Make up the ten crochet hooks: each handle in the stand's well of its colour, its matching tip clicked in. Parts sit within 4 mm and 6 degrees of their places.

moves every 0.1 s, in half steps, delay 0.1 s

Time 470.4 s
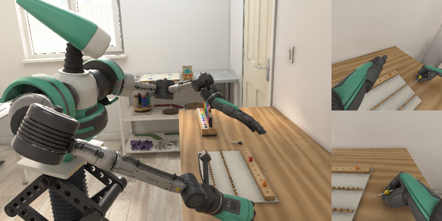C516 R543627421516580558596500474000t516540624i517553626m506543571r490540563l479539557e442546378 L547589477485581443403500526030t556396575i527356596m505347602r482356598l460378585e494572584

Rt500506498i501492498m500500498r500501499l500500498
Rt500505498i501494498m500500497r500500497
Rt500506498i501494498m500500497
Rm500500497r500500497l501501498
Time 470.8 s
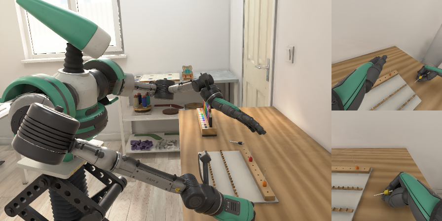C516 R543627421516580558596500474000t516540624i517551626m506544572r490540564l479539558e442545378 L547589477485581443403500526030t556396575i527356596m505347602r482356598l460378585e493572584

Rm500500497
Rt500505499
Rt500500499i500499500m500499500r500500501
R500500500t500493500i499508500m500500503r500500502l500500502
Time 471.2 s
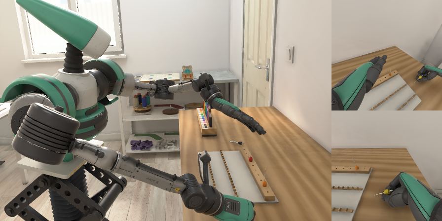C516 R543626421516580558596500474000t516540624i517551626m506544569r490540562l479540556e442545378 L547589477485581443403500526030t556396575i527356596m505347602r482356598l460378585e493572584

Rt499487500i498514500m500500505r500501503l500499503
Ri498514499r500500502
Rt500491500i499510500r500500502
Rt500495500l500500501
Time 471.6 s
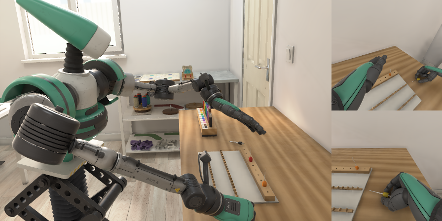C516 R543627421516580558596500474008t515530624i515563625m506544573r490541564l479539559e442546378 L547589477485581443403500526030t556396575i527356596m505347602r482356598l460378585e493572584

Rt500496500r500500501
Rt500499500
Rt500501500
hold
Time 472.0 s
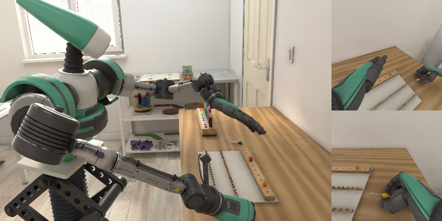C516 R543627421516580558596500474015t515526624i515567626m506544574r490541566l479539559e442546378 L547589477485581443403500526030t556396575i527356596m505347602r482356598l460378585e493572584

hold
R500498500
R500492496
R497484490
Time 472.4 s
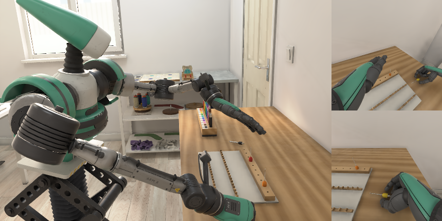C516 R543626421516580558596500474013t515527624i515567626m506544574r490541566l479539560e442545378 L547589477485581443403500526030t556396575i527356596m505347602r482356598l460378585e493572584

R494472483e482492491
R491458475e477486489
R483444461e459478484
R476432452e445476480
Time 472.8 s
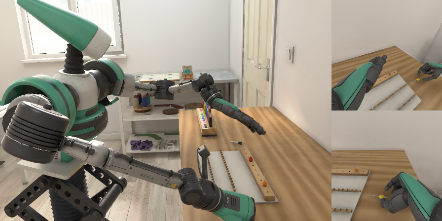C516 R541620417516580558596500473013t515527624i515567626m506544574r490541566l479539560e438544377 L547589477485581443403500526030t556396575i527356596m505347602r482356598l460378585e494573584

R464428445e432482477
R455432441e426498475
R449434439500498500500e418508480
R445438437
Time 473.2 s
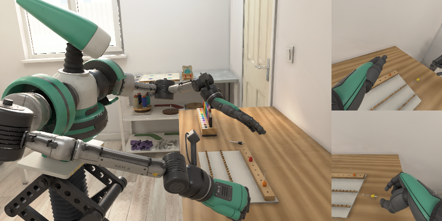C516 R535607406516580558596500473013t515527624i515567626m506544574r490541566l479539560e425540372 L547589477485581443403500526030t556396575i527356596m505347602r482356598l460378585e493572584

R443440438
R443442438
R443440438
R443440437
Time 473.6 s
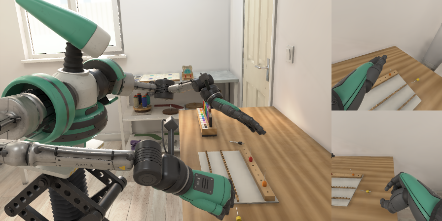C516 R522592392516580558597500474013t515527624i515567626m506544574r490541566l479539560e408544369 L547589477485581443403500526030t556396575i527356596m505347602r482356598l460378585e493572584

R445442439
R448446442
R458456453
R468468466
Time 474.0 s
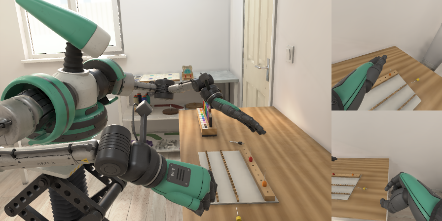C516 R511582381516580558597499474013t515527624i515567626m506544574r490541566l479539560e396551370 L547589477485581443403500526030t556396575i527356596m505347602r482356598l460378585e493572584

R484482481
hold
hold
hold
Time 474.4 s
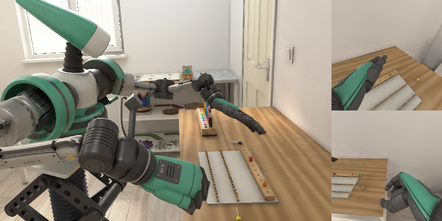C516 R507577376516580558597500474013t515527624i515567626m506544574r490541566l479539560e394553370 L547589477485581443403500526030t556396575i527356596m505347602r482356598l460378585e493572584

Li500500501
Lt511508504i498505506m500508508r500501502
Lt523533520i494516516m499544524r501519514l501508508
Lt514562538i490529523m500591509r504571520l506538520
Lt480586545i491532520m501596471r507599486l515574504
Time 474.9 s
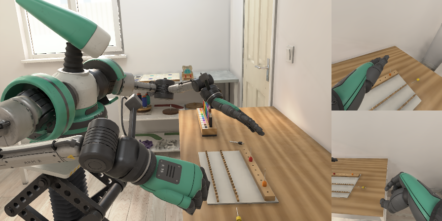C516 R507577376516580558597500474013t515527624i515567626m506544574r490541566l479539560e394553370 L547589477485581443403500526030t561400577i526359600m505351607r482356599l460378585e493572584

Lt441587531i494524513m502564450r507580452l517573471
Lt445556514r504536450l507545457
Lt465531499l506512469
Lt487511497m501501496r500500493l504500492
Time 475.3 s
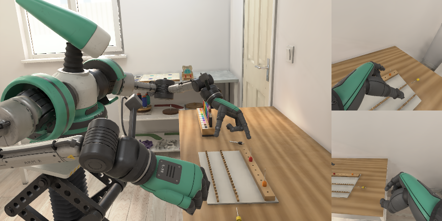C516 R507577376516580558597500474013t515527624i515567626m506544574r490541566l479539560e394553370 L547589477485581443403500526054t538493626i515392623m505455583r490459580l473459580e493572584

Lr500500498l502500497
Lt498502499m500500499
hold
hold
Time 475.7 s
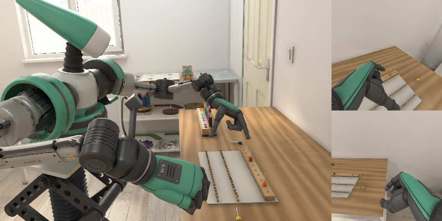C516 R507577376516580558597500474013t515527624i515567626m506544574r490541566l479539560e394553370 L547589477485581443403500526071t515512623i515395624m506457575r490460566l479461561e493572584

hold
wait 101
L498500484t500490502i500509502
L496502466t500485502i500514502
L495502442500498500500t500484501i500515501
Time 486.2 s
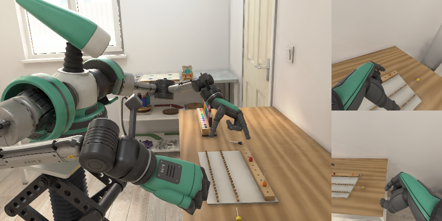C516 R507577376516580558597500474013t515527624i515567626m506544574r490541566l479539560e394553370 L547589476485581443403500526069t515511623i515397624m506457574r490460566l479461560e494572584

L495502425500496500500t500488500i500511500
L491504408500494500500t500490500i500510500
L491504399500492500500t500488500i500511500
L490504395500492500500t500487500i500511500e524500408
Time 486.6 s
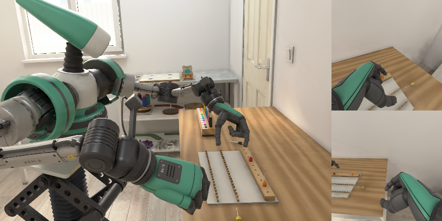C516 R507577376516580558597500474013t515527624i515567626m506544574r490541566l479539560e394553370 L546590461486581443403500524042t515493625i515414626m506457574r490460566l479461560e499574571

L489506397498492499500t500490500i500511500e519496409
L492510406498492499500t500491500i500512500
L493516420501492498500t500492500i500506500
L493536441501492498500t500497500i500506500
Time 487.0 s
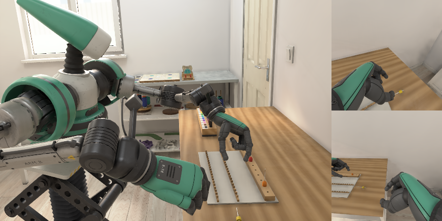C516 R507578376516580558597500474013t515527624i515567626m506544574r490541566l479539560e394554370 L545592439489581442402499518022t515480625i515428626m506457574r490460566l479461560e502574552

L496554462498494499500t500496500
L497574481498494499500t500497499i500507499l500500499
L500584494500494500500t500498500i500501500e487532495
L500576500500496500500
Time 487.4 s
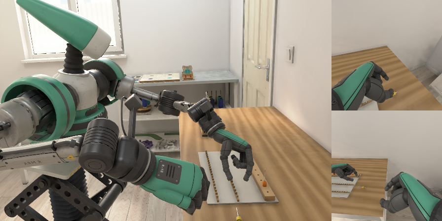C516 R507577376516580558597500474013t515527624i515567626m506544574r490541566l479539560e394554370 L544603430492581442401500514014t515474625i515434626m506457574r490460566l479461560e500578543

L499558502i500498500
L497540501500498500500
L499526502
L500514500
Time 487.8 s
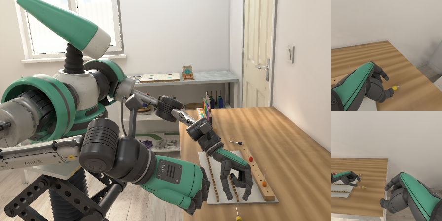C516 R507577376516580558597500474013t515527624i515567626m506544574r490541566l479539560e394554370 L544616429493581442401500512013t515474625i515434625m506457574r490460566l479461559e498584542

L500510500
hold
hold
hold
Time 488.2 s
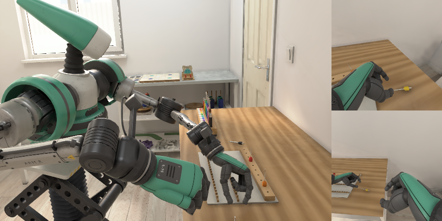C516 R507577376516580558597500474013t515527624i515567626m506544574r490541566l479539560e394554370 L544618429493581442401500511013t515474625i515434625m506457574r490460566l479461559e497585542

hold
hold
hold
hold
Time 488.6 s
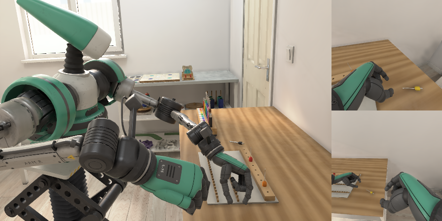C516 R507577376516580558597500474013t515527624i515567626m506544574r490541566l479539560e394554370 L544618429493581442401500511013t515474625i515434625m506457574r490460566l479461559e498585542

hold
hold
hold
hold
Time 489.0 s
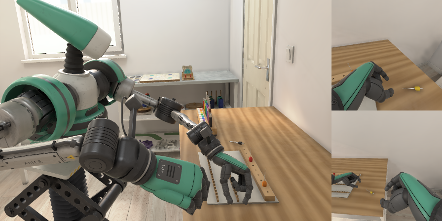C516 R507577376516580558597500474013t515527624i515567626m506544574r490541566l479539560e394554370 L544618429493581442401500511013t515474625i515434625m506457574r490460566l479461559e498585542

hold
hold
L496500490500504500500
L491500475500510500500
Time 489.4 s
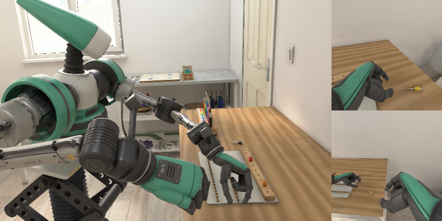C516 R507577376516580558597500474013t515527624i515567626m506544574r490541566l479539560e394554370 L544618429493581442401500511013t515474625i515434625m506457574r490460566l479461559e498585542

L486498460500520500500
L482500452500528500500e503482467
L481500450500530500500
L485498451498528499500
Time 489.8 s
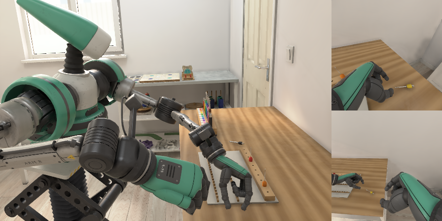C516 R507577376516580558597500474013t515527624i515567626m506544574r490541566l479539560e394554370 L541619422485581443403499524013t515474625i515434625m506457574r490460566l479461559e498583537

L486498460498522499500
L488498470498516499500
L493498480500510500500
L495498485500506500500
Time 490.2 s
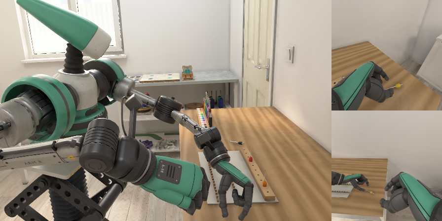C516 R507578376516580558597500474013t515527624i515567626m506544574r490541566l479539560e394554370 L538618413476581446409500540013t515474625i515434625m506457574r490460566l479461559e497580529

hold
hold
hold
hold
hold
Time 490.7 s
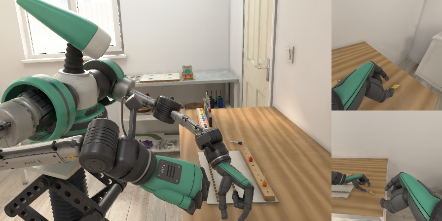C516 R507577376516580558597500474013t515527624i515567626m506544574r490541566l479539560e394554370 L537618411474581447410500543013t515474625i515434625m506457574r490460566l479461559e496580527

L490506483
L483514467500498500500e492490471
L482520469e494488472
L490520481e497492481
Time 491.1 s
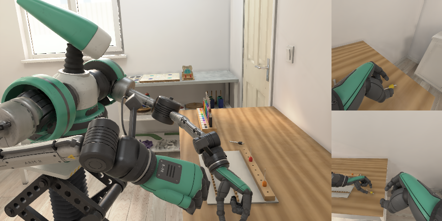C516 R507577376516580558597500474013t515527624i515567626m506544574r490541566l479539560e394554370 L535620408475581447410500543013t515474625i515434625m506457574r490460566l479461559e495579524

L497524492e496498490
L500524500e498498495
L499518502e499496497
L500512500e501496498
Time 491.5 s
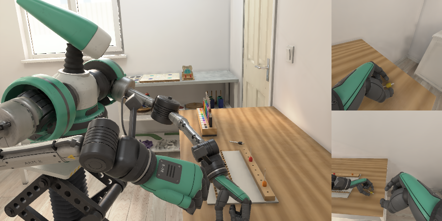C516 R507577376516580558597500474013t515527624i515567626m506544574r490541566l479539560e394554370 L534625406475581446409500542013t515474625i515434625m506457574r490460566l479461559e495578521

L500508500e501498498
L500506500
hold
hold
hold
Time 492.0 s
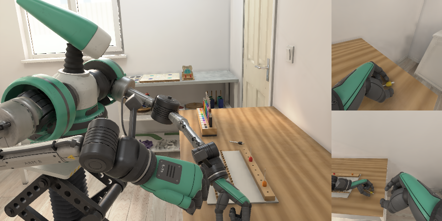C516 R507577376516580558597500474013t515527624i515567626m506544574r490541566l479539560e394554370 L534627405475581446409500542013t515474625i515434625m506457574r490460566l479461559e495578521

hold
hold
L500504500
L500506500t499499499
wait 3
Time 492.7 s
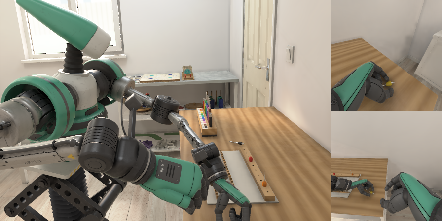C516 R507577376516580558597500474013t515527624i515567626m506544574r490541566l479539560e394554370 L534627405475581446409500542013t516473624i516434625m506457574r490460566l479461559e494578521

Li499499500
hold
Lt498500500
L499506502
hold
hold
L500504500t498500501
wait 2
L500504500
Lt498501500
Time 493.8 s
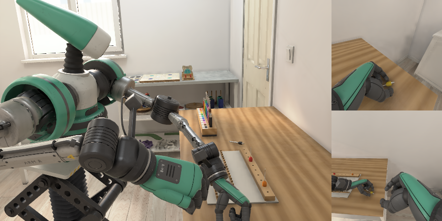C516 R507577376516580558597500474013t515527624i515567626m506544574r490541566l479539560e394554370 L534627406475581446409500542012t515472625i515433625m506457574r490460566l479461559e494578521

Lt497501500
Lt498497500i500502500
Lt499494500i500505500
hold
Lt499493499i500505500
Lt499494499i501505500
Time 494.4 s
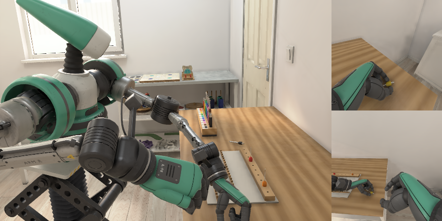C516 R507577376516580558597500474013t515527624i515567626m506544574r490541566l479539560e394554370 L534627405475581446409500542006t516468625i515437625m506457574r490460566l479461559e494578521

Lt499494499i501505500
Li501505500
Lt499498499i500503499
Lt500494498i501507497m500500498r500500498l500499498
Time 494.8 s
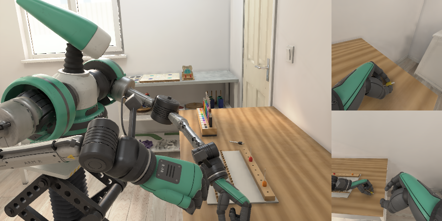C516 R507577376516580558597500474013t515527624i515567626m506544574r490541566l479539560e394554370 L534627405475581446409500542001t516465625i516440626m506457574r490460566l479461559e494578521

Lt500491497i501509496m500500497r500500497l501500497
Lm500500497r500500497l501499497
Lm500500497r500500497l501499497
L500502500i501508498m500500497r500500497
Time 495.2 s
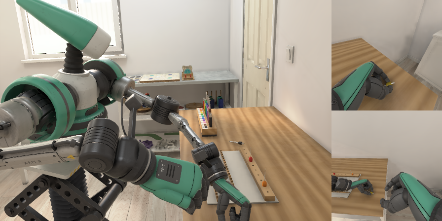C516 R507577376516580558597500474013t515527624i515567626m506544574r490541566l479539560e394554370 L534627405475581446409500542000t516465624i516442625m506456572r490460563l479461556e494578521

L499496502m500500497r500500497l500500498
L499486502m500500497r500500497l500500498
L500468500t500492498i501507498m500500497l500500498
L500452500501500498500t500495499i500504499m500500497r500499498l500499498
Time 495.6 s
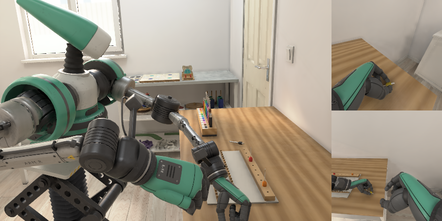C516 R507578376516580558597500474013t515527624i515567626m506544574r490541566l479539560e394554370 L534625406475581446409500542001t515465624i516442625m506456568r490460559l479460554e495578521

L500430500506500496500t500496499i500503499r500498499l500499500e518454503
L500414500511502494500t501496499m500500499r500498500e522430500
L503412508514504491500t501495499m500500501r500499501l500500502e518430498
L507424520520504488500t501494498i501505498
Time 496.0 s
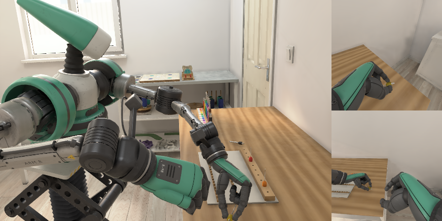C516 R507577376516580558597500474013t515527624i515567626m506544574r490541566l479539560e394554370 L534610406478584451410501543001t515465624i516441626m506456566r490458559l478459553e498569522

L519436540526504484500t501493498i501506498l501500500
L528450559529504481500t501494498i501505498
L535462570530506480500t501494498i501506498m500500499
L534474572532506480500t501493498i501507498m500500498r499500499l500500499
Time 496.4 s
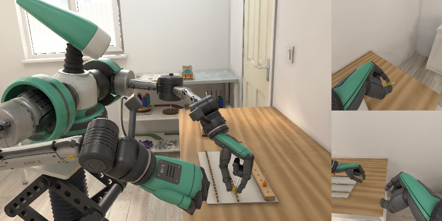C516 R507577376516580558597500474013t515527624i515567626m506544574r490541566l479539560e394554370 L539598416487594468411504545001t516464624i516441625m506456567r490458559l479459554e501557525

L533484569532506480500t501492498i501508498r499499498
L532490566532506480500t501491497m500499498l500499498
L530492566532506478500t501492498i501507498m500499498r500499498
L529494563532506478500t501495499i501504499m500500499r500500499l500500499
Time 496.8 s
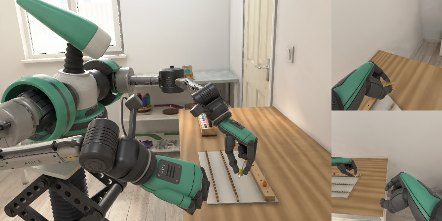C516 R507577376516580558597500474013t515527624i515567626m506544574r490541566l479539560e394554370 L547595432501600490414506550001t516464624i516441625m506455565r490457557l478459552e503551531

L529496563532504480500t501497499m500501501r500501501l500501501
L529496563532504480500t501496499i500503499m500501503r500501502l500501502
L531496564532504478500r500501503l501501502e502472518
L529496561532506478500m500500502
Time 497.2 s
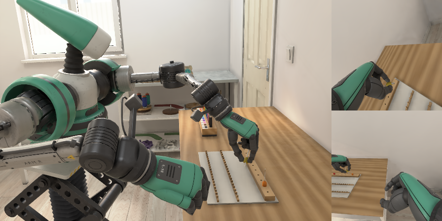C516 R507577376516580558597500474013t515527624i515567626m506544574r490541566l479539560e394554370 L553594446516598513417507555001t516465624i516441626m506456566r490458558l478459553e504547536

L531496564532506480500
L530498566532506480500
L531498568532504478500
L532500571532504478500
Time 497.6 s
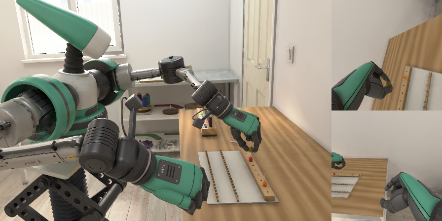C516 R507577376516580558597500474013t515527624i515567626m506544574r490541566l479539560e394554370 L561593461532589534420506560001t516464624i516441626m506456567r490459560l479460554e504543540

L535504574532504480500e500486532
L535510574529506481500e501488530
L529522563526504483500e501500524
L522536548521504485500e501506513
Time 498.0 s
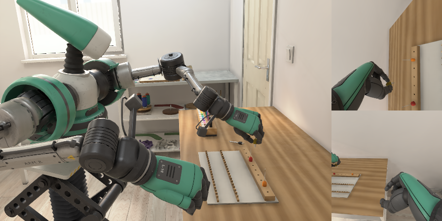C516 R507577376516580558597500474013t515527624i515567626m506544574r490541566l479539560e394554370 L568594477545574551423504563001t516464624i516441626m506456567r490459560l479460554e505540547

L511560526520504487500
L503572510520502488500
L498576499514502493500
L499564497507502494500
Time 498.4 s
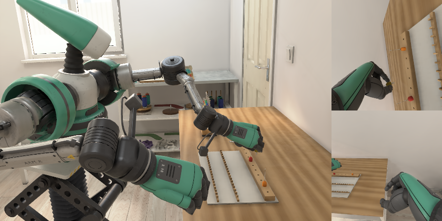C516 R507577376516580558597500474013t515527624i515567626m506544574r490541566l479539560e394554370 L571607482552561560424501565001t516464624i516441626m506456567r490459560l479460554e505544546

L498546499
L497528501
L499516502
L500510500
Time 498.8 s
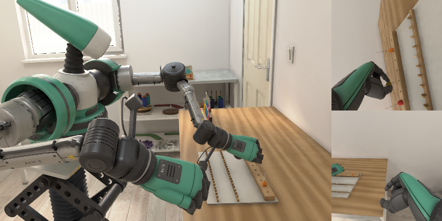C516 R507577376516580558597500474013t515527624i515567626m506544574r490541566l479539560e394554370 L570615482554559560425501566001t516464624i516441626m506456567r490459560l479460554e505550543

hold
hold
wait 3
L501506498501498503500e499496491
L501510496502498505500
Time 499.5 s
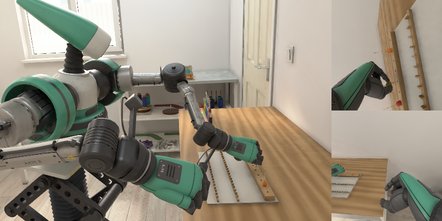C516 R507577376516580558597500474013t515527624i515567626m506544574r490541566l479539560e394554370 L571616482554559560425501566001t516464624i516441626m506456567r490459560l479460554e505551543

L500510496502500505500
L500506500
L499504502
L499502502
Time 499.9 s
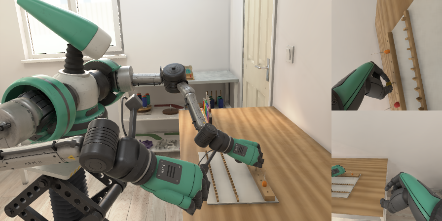C516 R507577376516580558597500474013t515527624i515567626m506544574r490541566l479539560e394554370 L571619481552560561424498566001t516464624i516441626m506456567r490459560l479460554e505551541

L500504500
L500504500
hold
hold
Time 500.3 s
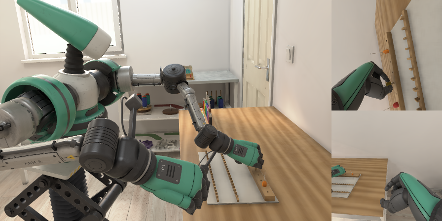C516 R507577376516580558597500474013t515527624i515567626m506544574r490541566l479539560e394554370 L571619481552560561424498565001t516464624i516441626m506456567r490459560l479460554e505552541

hold
hold
L500500500
hold
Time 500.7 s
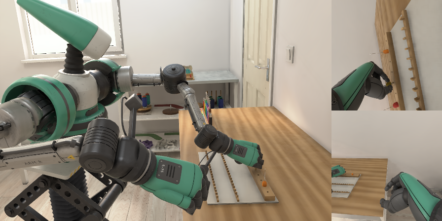C516 R507577376516580558597500474013t515527624i515567626m506544574r490541566l479539560e394554370 L571619481552560561424498566001t516464624i516441626m506456567r490459560l479460554e505552541

hold
L500502500
L500504500
L500506500
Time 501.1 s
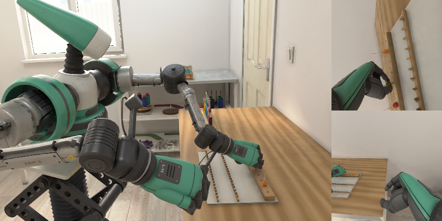C516 R507577376516580558597500474013t515527624i515567626m506544574r490541566l479539560e394554370 L571620481552560561424498565001t516464624i516441626m506456567r490459560l479460554e505552541

L500504500
L499504502
hold
hold
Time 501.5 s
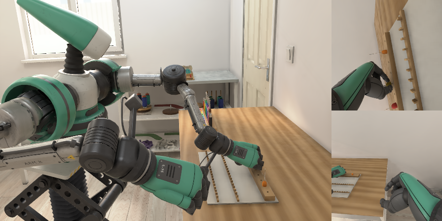C516 R507577376516580558597500474013t515527624i515567626m506544574r490541566l479539560e394554370 L571621481552560561424498566001t516465624i516441626m506456567r490459560l479460554e505553541

hold
hold
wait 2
Lt500498499i500502499
Lt499500500i500501500
